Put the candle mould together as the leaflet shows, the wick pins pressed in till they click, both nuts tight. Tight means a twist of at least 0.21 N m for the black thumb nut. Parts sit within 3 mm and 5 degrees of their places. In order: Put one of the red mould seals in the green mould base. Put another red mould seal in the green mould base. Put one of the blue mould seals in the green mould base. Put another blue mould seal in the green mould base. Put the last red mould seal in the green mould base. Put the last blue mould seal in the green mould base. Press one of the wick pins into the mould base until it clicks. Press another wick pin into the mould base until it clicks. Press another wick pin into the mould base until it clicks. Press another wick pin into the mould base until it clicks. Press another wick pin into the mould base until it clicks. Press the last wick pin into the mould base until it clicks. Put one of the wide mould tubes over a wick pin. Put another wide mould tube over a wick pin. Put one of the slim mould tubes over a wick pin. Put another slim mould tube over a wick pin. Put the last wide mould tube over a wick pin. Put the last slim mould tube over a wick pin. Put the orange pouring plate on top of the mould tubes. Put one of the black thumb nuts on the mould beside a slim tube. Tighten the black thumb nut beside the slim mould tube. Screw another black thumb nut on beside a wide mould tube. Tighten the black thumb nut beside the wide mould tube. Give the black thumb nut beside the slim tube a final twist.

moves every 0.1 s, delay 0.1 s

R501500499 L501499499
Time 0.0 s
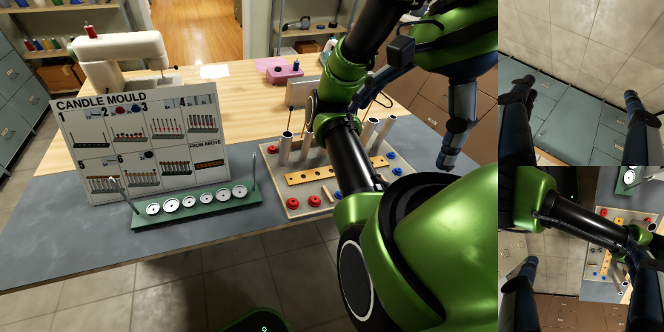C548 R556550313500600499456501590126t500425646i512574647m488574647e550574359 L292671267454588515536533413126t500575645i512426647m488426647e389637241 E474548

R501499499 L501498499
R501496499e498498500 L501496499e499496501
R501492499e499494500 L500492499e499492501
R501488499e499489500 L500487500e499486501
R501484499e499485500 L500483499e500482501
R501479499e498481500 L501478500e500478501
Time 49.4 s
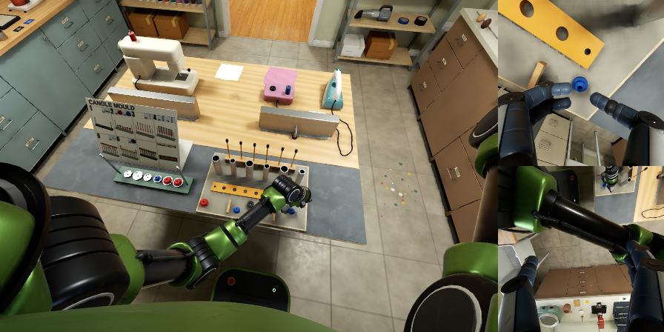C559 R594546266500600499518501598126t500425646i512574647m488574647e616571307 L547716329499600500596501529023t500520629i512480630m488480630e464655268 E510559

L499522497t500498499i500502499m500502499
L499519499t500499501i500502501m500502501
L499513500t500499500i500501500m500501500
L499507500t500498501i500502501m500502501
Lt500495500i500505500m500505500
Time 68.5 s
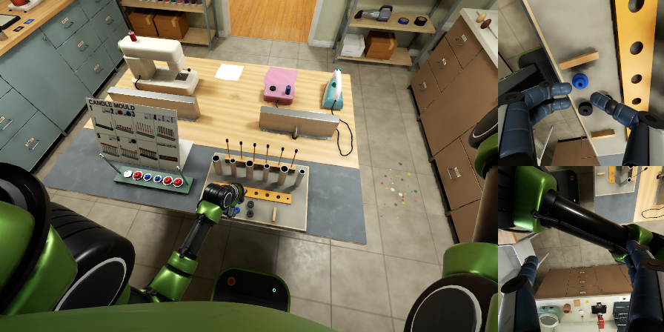C559 R594546267500600499518501598126t500425646i512574647m488574647e616571307 L488716329504600495555502584024t500521630i512480631m488480631e441656238 E510559

hold
hold
L500505498t500497500i500503500m500503500
L500511497t500497498i500502499m500502499
L500518497t500498500i500503500m500503500
L499521498t500498499i500501500m500502500
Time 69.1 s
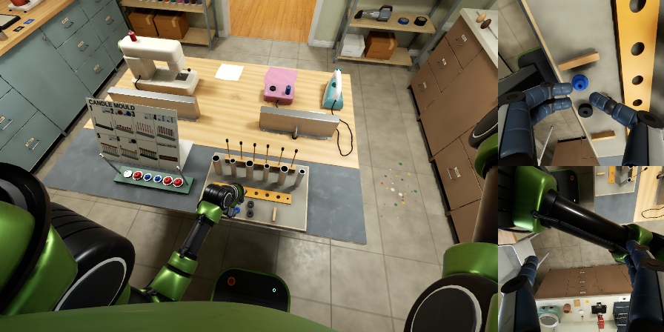C559 R594546267500600499518501598126t500425646i512574647m488574647e616571307 L488718329504600495555502584021t500519630i512482630m488481631e441656238 E510559

L499518499500500499500t500501500i500499500m500500501
L499513500t500498499i500501499m500501499
Lt500497500i500503500m500504500
L499503500t500496501i500504501m500505500
L499501499t500496501i500504501m500505500
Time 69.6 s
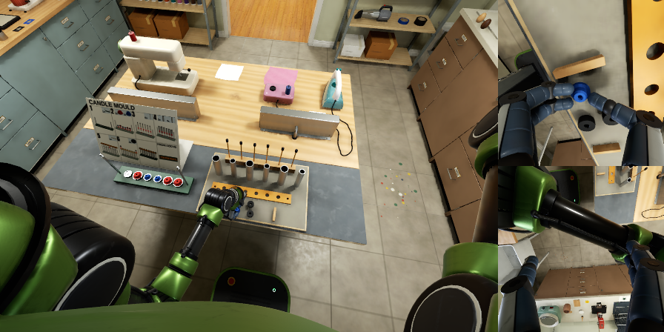C559 R594546267500600499518501598126t500425646i512574647m488574647e616571307 L488724329505600494555502584018t500518629i512482630m488483630e441656239 E510559

Lt500500501i500505500m500505500
Lt500499500i500501500m500501500
Lt500497498i500502499m500501499
Lt500494496i500503498m500502498
Lt500493496m500503497
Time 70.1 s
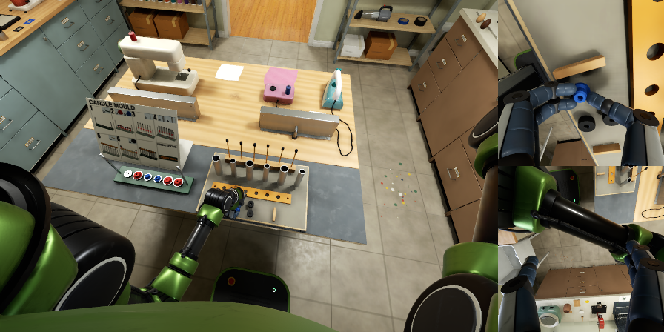C559 R594547267500600499518501598126t500425646i512574647m488574647e616571307 L488725330505600495555502584012t500515630i512485630m488487631e442656239 E510559

L498497499t500494497i500504498m500503498
L495489499
L488481500
L477474502m500504498
L464471505500499500500
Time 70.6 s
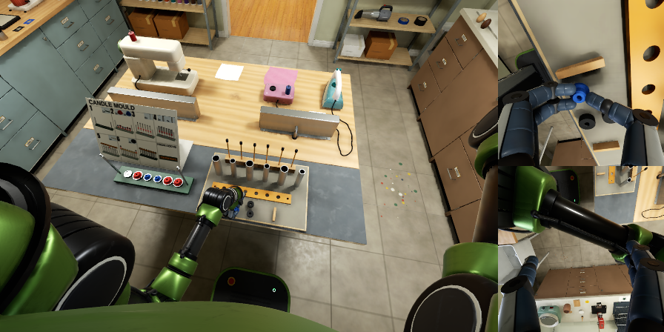C559 R594546267500600499518501598126t500425646i512574647m488574647e616571307 L486722329505600495555502584011t500514629i512485630m488487630e441655238 E510559

L450469507
L438469507500497501500
L429471507500495501500
L423475505500493501500
L420480503500492501500
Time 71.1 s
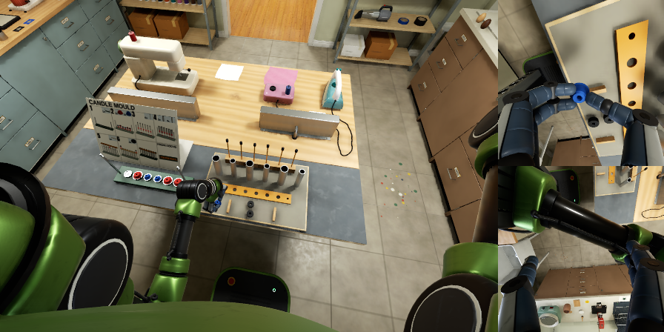C559 R594546267500600499518501598126t500425646i512574647m488574647e616571307 L466709332505600495552501585011t500514629i512485630m488487630e447655234 E510559

L418485503500491502500
L417488503500489502500
L416491506500488502500
L417492510500487502500
L418496517500486503500
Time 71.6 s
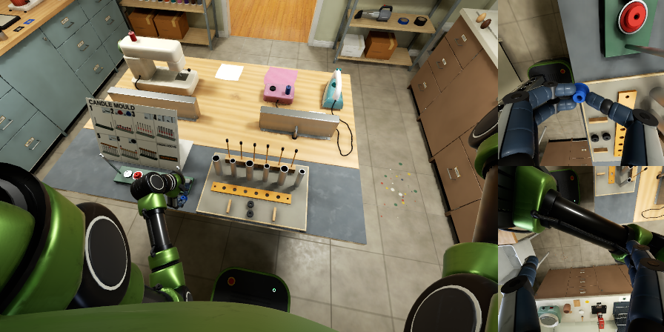C559 R594546267500600499518501598126t500425646i512574647m488574647e616571307 L432703334506600496540501592011t500514629i512485630m488487630e454656241 E510559

L420499524500484503500
L422504531500483503500
L425509537500482502500
L428513541500481502500
L431516544500481503500
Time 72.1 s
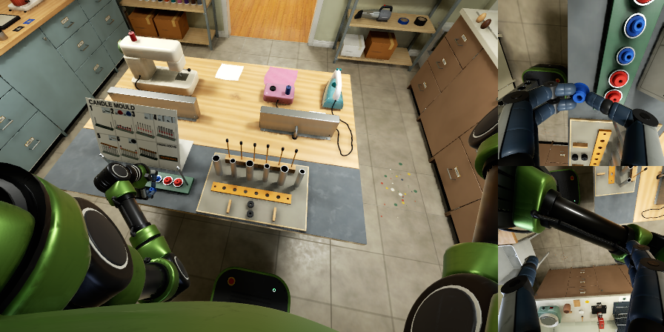C559 R594546267500600499518501598126t500425646i512574647m488574647e616571307 L398703345504600498518502598011t500514629i512485630m488487630e444657260 E510559

L434517545500481503500
L437518544500482503500
L443516541500484503500
L450515536501486503500
L460513530501489502500
